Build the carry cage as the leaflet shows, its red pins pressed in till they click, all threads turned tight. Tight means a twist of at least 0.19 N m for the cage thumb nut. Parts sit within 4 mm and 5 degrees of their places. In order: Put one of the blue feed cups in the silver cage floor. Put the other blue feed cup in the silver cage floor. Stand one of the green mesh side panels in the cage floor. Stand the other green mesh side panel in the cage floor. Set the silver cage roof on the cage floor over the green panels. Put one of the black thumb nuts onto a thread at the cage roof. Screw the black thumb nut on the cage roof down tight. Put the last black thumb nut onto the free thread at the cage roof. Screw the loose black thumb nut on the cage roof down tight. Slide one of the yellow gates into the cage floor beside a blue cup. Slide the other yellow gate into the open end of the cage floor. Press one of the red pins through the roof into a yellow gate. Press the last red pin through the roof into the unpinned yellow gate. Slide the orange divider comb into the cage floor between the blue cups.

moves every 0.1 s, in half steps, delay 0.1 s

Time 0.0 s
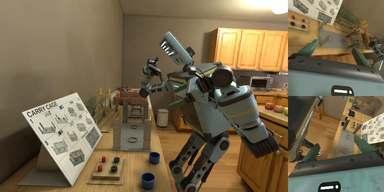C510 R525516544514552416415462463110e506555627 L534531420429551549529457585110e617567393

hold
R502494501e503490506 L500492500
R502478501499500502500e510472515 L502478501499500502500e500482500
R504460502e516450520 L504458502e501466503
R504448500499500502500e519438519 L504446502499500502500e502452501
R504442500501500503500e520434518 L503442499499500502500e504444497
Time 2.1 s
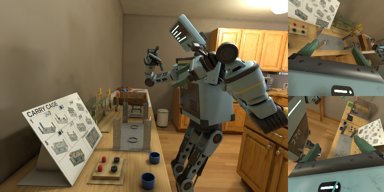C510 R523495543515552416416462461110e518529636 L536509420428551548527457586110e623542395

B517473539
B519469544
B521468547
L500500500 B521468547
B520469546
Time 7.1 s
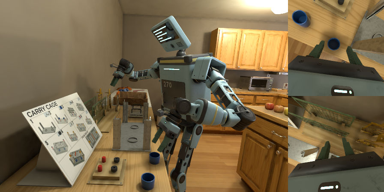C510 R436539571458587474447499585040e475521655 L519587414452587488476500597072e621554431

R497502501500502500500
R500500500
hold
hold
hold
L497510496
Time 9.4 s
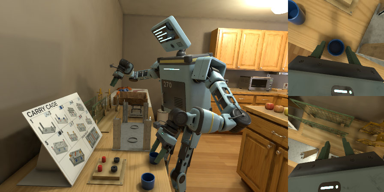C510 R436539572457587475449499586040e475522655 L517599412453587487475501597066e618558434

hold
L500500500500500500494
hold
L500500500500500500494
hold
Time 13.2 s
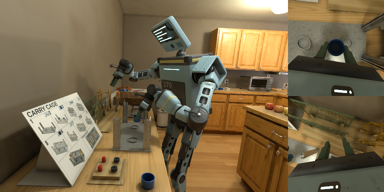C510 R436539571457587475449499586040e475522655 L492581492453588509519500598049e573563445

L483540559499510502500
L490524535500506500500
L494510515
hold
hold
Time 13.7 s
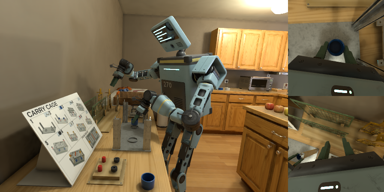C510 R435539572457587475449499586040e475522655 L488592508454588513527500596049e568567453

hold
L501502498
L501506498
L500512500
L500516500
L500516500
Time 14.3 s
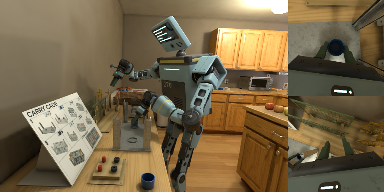C510 R436539571457587475449499586040e475522655 L488593508454588513527500596049e569568453

L503516499
L502516501499500502500
L500516500
L500512500
L500506500
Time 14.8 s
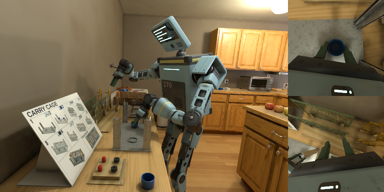C510 R436539572457587475449499586040e475522655 L488598508453587513527500596049e571569454

L500504500
hold
hold
L500504500500500500515
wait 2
L500500500500500500500
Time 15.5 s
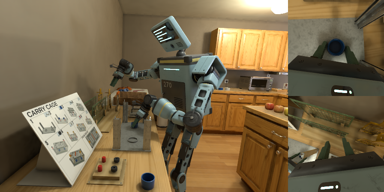C510 R435539572457587475449499586040e475522655 L488599508453587513527500596064e571569454

hold
hold
L503488499
L507474495
L512454486499500497500
L515442476499496497508
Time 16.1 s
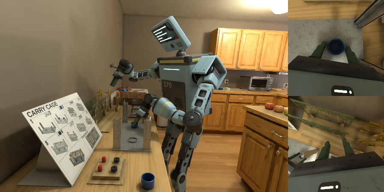C510 R435539572457587475449499586040e475522655 L489596508453587513527500596064e571568453

L514438453499490497500
L514442432499484497500
L514444416499480497500
L513448409500476496500
L512448406498476495500
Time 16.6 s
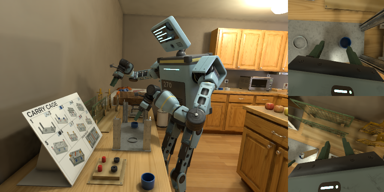C510 R435539572457587475448499586040e475522655 L493581494454588507517501599072e572562445

L514448407497476496500
L512448406499476497500e520454451
L512448406499474497500e521448450
L513448405498474499500
L514450407498476499500e525450459
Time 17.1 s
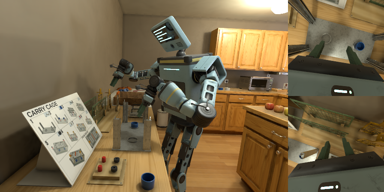C510 R436539572457587475449499586040e475522655 L496566469456590496494501600072e577552433

L511452408498476499500e526442457
L511456408498476499500
L513472409498476499500
L514492407498476499500
L513510405497476501500
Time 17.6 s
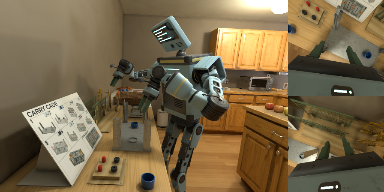C510 R435539572457587475449499586040e475522655 L500555444459590486471502596072e585540423

L514526403496476503500
L516538404496474503500
L515544406498474504500
L512550406498476504500
L513556409498478504500
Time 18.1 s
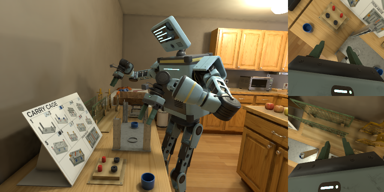C510 R436539572457587475448499586040e475522655 L504561418462589475450503587072e596539421

L514558412496476503500
L515558410495476504500
L512556411497478505500
L512556411497478505500
L511554417497478505500
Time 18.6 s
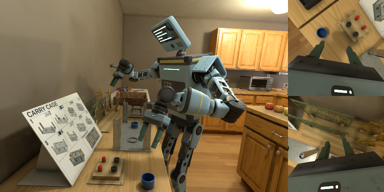C510 R436539572457587475449499586040e475522655 L508577393465587465433503574072e602541421

L511548426497480505500
L509536446495486504500
L505522466496490503500
L501508485
hold
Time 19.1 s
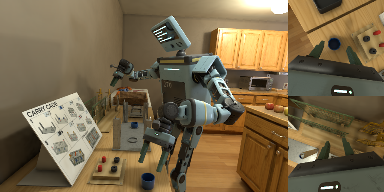C510 R436539571457587475449499586040e475522655 L510588376468585458422502562072e601544423

hold
hold
L498510499
L499520497501500503500
L498532495
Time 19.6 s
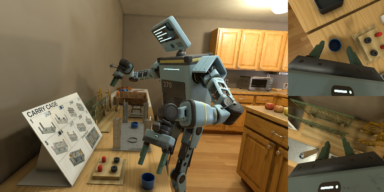C510 R436539572457587475449499586040e475522655 L510589375468585457421502562072e600544423

L497538494
L496540495502500501500
L496534495
L497522496
L498514499
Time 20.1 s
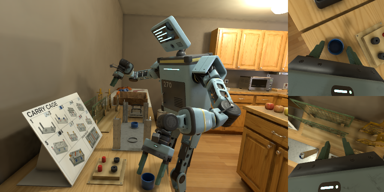C510 R435539571457587475449499586040e475522655 L509598374467585458421500562072e599547425

L498506499
hold
L501500498
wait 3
L500500500500500500494
hold
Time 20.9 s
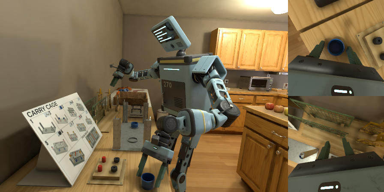C510 R436539572457587475449499586040e475522655 L509599373467585458421500562072e598548425

L500500500500500500494
hold
L500500500500500500494
hold
L500500500500500500494
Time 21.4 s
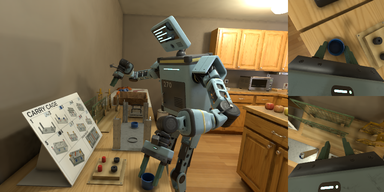C510 R436539572457587475449499586040e475522655 L509599373467585458421500562054e598548425

hold
L500500500500500500494
hold
hold
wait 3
L498490504
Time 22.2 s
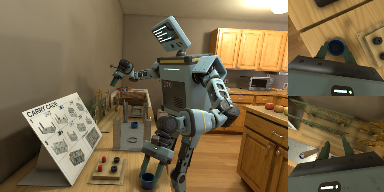C510 R436539572457587475449499586040e475522655 L509599373467585458421500562048e598548425

L497476510500502500500
L495458527500506500500
L489444549501510498500
L484434567501512498500
L480430578501514498500
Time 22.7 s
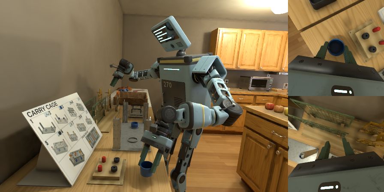C510 R436539571457587475449499586040e475522655 L507589381465585460425500566048e600546424

L480430582503516499500
L479428584503518499500
L480428582503518499500
L480432582501516498500
L477434583500516500500
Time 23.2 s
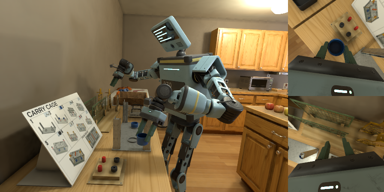C510 R436539571457587475449499586040e475522655 L502570403460586467436500577048e599542422

L477438583502518501500
L480442582502518501500
L480450582500516500500
L479466584500516500500
L479488584500518500500
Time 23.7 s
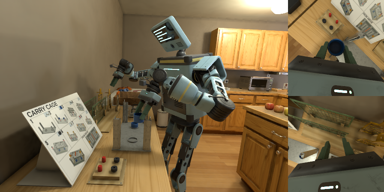C510 R436539571457587475449499586040e475522655 L497556423456585473447500585048e590540422

L481518581500516500500
L483544573501514503500
L485566565501514503500
L486576559499512502500
L487584552500510500500
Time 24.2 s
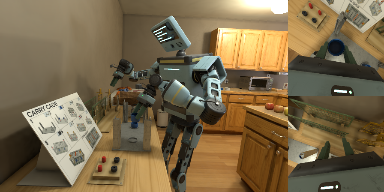C510 R436539571457587475449499586040e475522655 L492565445451585480461500592048e583546427

L488590546502510501500
L492594539501508503500
L493588533499506502500
L495564522500506500500
L497538514500504500500
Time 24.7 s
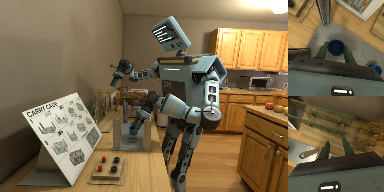C510 R436539571457587475449499586040e475522655 L489589456450585483467500595048e585557434

L499518506
hold
hold
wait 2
L500504500
L500508500
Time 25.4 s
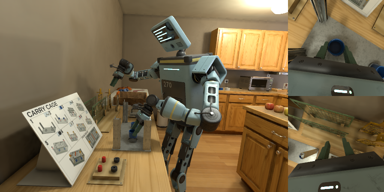C510 R435539572457587475449499586040e475522655 L489592457449585484469500595048e585559435

L498514499
L498518499
L500522500499500497500
L500520500
L500514500500500500500
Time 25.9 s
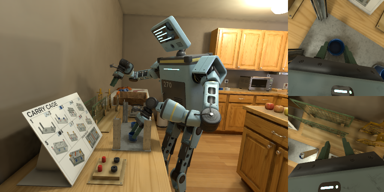C510 R436539572457587475449499586040e475522655 L489597457450585483468500595048e586560436

L499510502
hold
hold
hold
L500500500500500500516
hold
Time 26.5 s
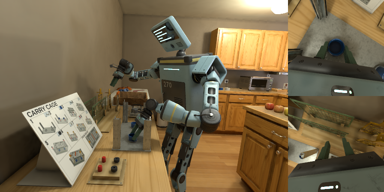C510 R436539572457587475449499586040e475522655 L489598457450585483468500595048e586561437

L500500500
hold
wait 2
R498504492503494499494 L504488500
R493508483503488499500 L508474502
R489514471502478496500 L513452500
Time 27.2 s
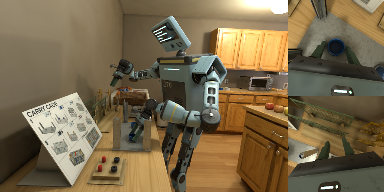C510 R435540571458587475447499585040e475522655 L489597458450585483469500595064e586560437

R484520462502470496500 L519434499501498498494
R484522455502464496500 L521418491
R483524452502464496500 L520408484501498498500
R483524452502464496500 L521404478501496498494
R482524454501462498500 L522404476501496498500
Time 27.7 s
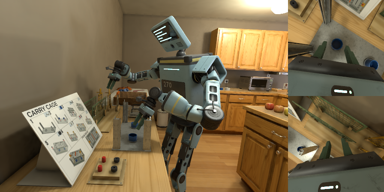C510 R432545561468589467426499567034e471527647 L494579456451585483467500595058e586554432

R482522454500462500500 L524406472501496498494
R482522454498464499500 L527412467501494498500
R483522452498462499500 L534424459501492498494
R483522452497462501500 L541438450501492498500
R483522452495464502500 L551454439501492498500
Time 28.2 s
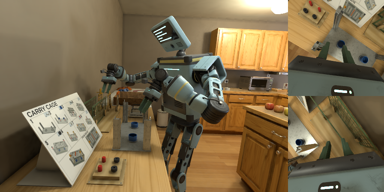C510 R427550549482589459409500541034e467531637 L500556449452586481463500593040e586544425

R484522455495464502500 L559462430501490498500
R485520457495464502500 L564468425501488498500
R485518460495468502500 L563468427501488498500
R490516469495478502500 L559472430502488496500
R492510482496486503500 L553474436502488496500
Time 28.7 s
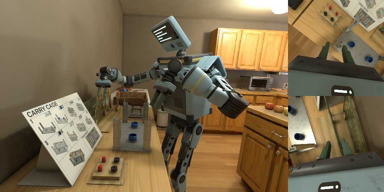C510 R423556536498587451400500505034e464534625 L517544430455587478454499589040e603534418

R497504494 L541480454499492497500
R499500497500498500500 L524488472498496499500
R500500500 L511494488500498500500
hold
hold
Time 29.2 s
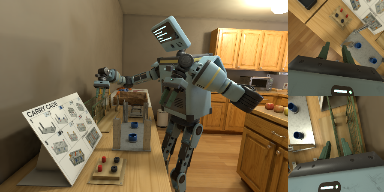C510 R422558533500586450400500498034e464535622 L526539419458587475448500586040e614528417

hold
R500506500
R500516500
R500526500
R500532500
R500534500499500497500
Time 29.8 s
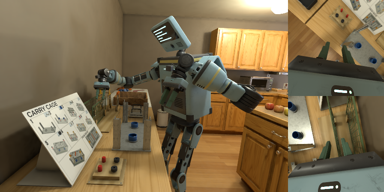C510 R422560533500586450400500499034e464536623 L526539419458587475448500586040e614528417

R500530500
R500522500500500500500
R502514501
hold
hold
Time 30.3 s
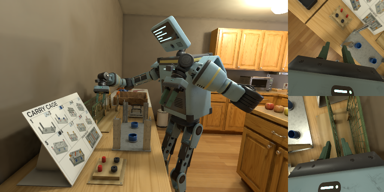C510 R422567533501586449400500499034e465538623 L526539419458587475448500586040e614528417

R500500500500500500466
hold
hold
hold
hold
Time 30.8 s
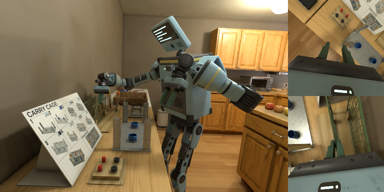C510 R422568533501586449400500499003e465538623 L526539419458587475448500586040e614528417

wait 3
R500492500
R500480500
R498458499 L500500500
R501440498
R505420496
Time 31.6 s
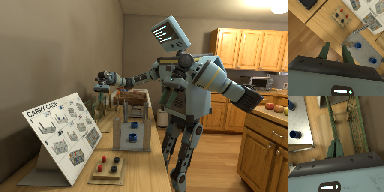C510 R422563533501586450400501498003e465537623 L526539419458587475448500586040e614528417

R510408490
R518406480
R525408470
R531410464
R534412459
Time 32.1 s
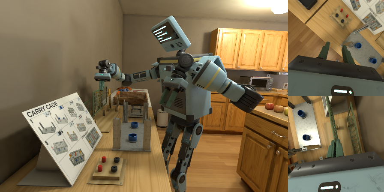C510 R426540529501587450400500499003e460527618 L526539419458587475448500586040e614528417

R542426452
R549442445500500500500
R558462436
R564476428501498498500
R569482424
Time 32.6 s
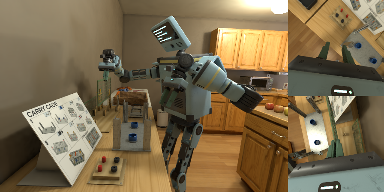C510 R438523516500587450400500499003e457519605 L526539419458587475448500586040e614528417

R568484421503500499500
R568484421
R570486422e513488423
R568486426500498500500e516490425 Le503494499
R563488430501498498500
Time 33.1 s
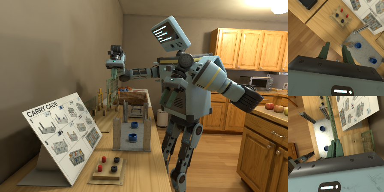C510 R456519495501588452400500499003e459515586 L526539419458587475448500586040e614528417

R554496438
R542510452500500500500
R527518471
R514518487
R504512497
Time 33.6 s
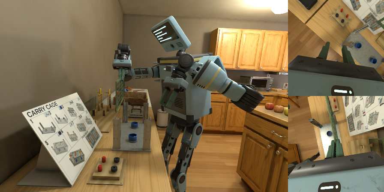C510 R469520481501588453400500498003e463514572 L526539419458587475448500586040e615527417

hold
hold
hold
R503508504502502501500
R503516506504502502500
R503522506
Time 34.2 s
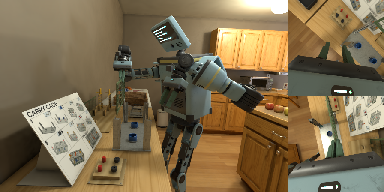C510 R470521480501588453400500498003e463515572 L526539419458587475448499586040e615527417

R501520503
R500516500
R501512498
R502510496
R501508494
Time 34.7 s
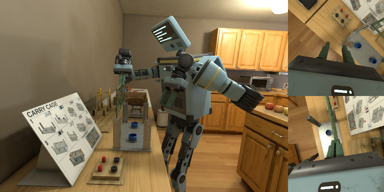C510 R470527481500589454400500499003e463518574 L526539419458587475448500586040e615527417

R501506498497500501500
R501506503496500500500
R499508506494500499500
R499512506494500499500
R501518507
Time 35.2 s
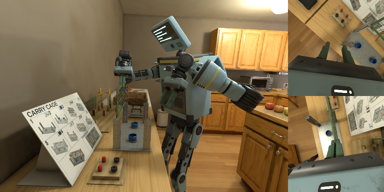C510 R470529481500588452400500499003e463520575 L526539419458587475448500586040e615527417

R502522505
R501514503
hold
R499498502
hold
R499502502
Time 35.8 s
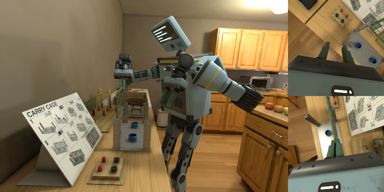C510 R470533482501587450400500499003e463524578 L526539419458587475448500586040e615527417

R500512500
R502526501
R501546503
R499566502
R499578502
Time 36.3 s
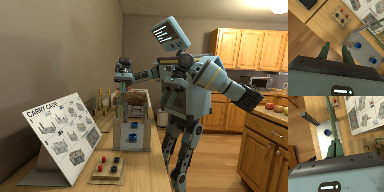C510 R470541482501587450400500499003e463527579 L526539419458587475448499586040e615527417

R501580503
R501580503
R501576503500502500500 L500500500
R499562502
R499546502
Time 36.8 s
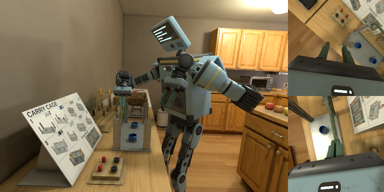C510 R470560482501586449400500499003e466538584 L526539419458587475448499586040e615527417

R500528500502500501500
R502516501
hold
hold
R499504502500500500530
